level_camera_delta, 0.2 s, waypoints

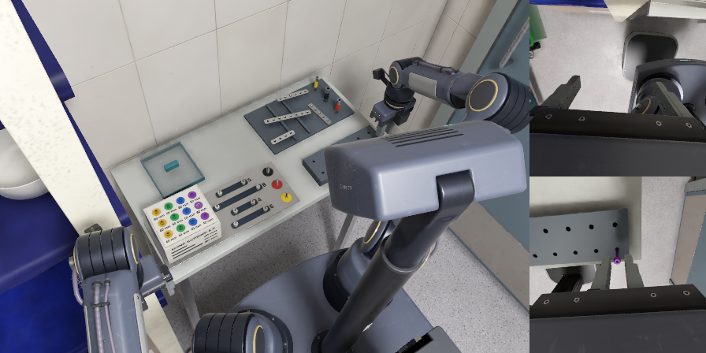R 373 1002 807, 0 100 0, 84 0 54, 20. L -194 820 252, 0 100 0, 86 0 52, 110. Base. Camera 1944, 3 84 54, 100 -4 0

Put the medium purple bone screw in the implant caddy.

R500500500500500500480 L500500500
